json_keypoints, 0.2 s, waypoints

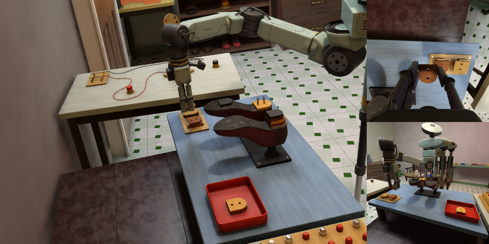R 761 125 130, 0 0 -100, 36 -93 0, 43. Base. Camera 474 1364 757, 21 -85 -48, -98 -16 -13
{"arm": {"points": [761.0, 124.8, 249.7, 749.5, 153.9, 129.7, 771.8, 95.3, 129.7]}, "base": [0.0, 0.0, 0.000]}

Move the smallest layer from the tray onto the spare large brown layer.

{"arm": {"points": [764.1, 116.3, 203.8, 754.7, 140.7, 83.8, 773.5, 91.3, 83.9]}, "base": [-0.1, 0.5, 0.000]}
